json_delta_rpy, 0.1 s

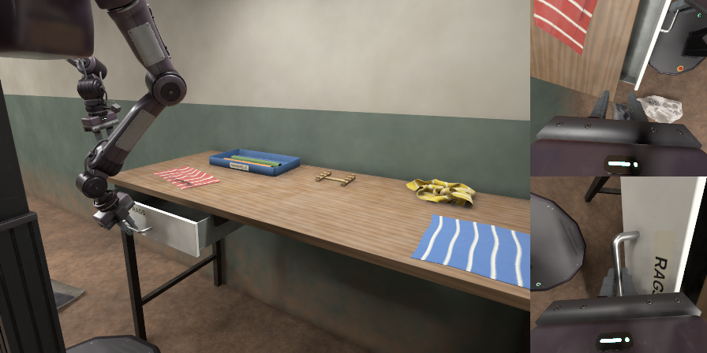R 224 -44 746, 48 -8 -87, 86 -13 49, 12. L 346 168 981, 17 0 -99, -99 0 -17, 34. Base. Camera -432 -832 1202, 87 41 -28, 42 -91 0

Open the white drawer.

{"right": {"position": {"x": -7.8, "y": 1.1, "z": 0.0}, "rotation": {"roll": 0.2, "pitch": 0.9, "yaw": 0.0}, "grip": 0.00}}
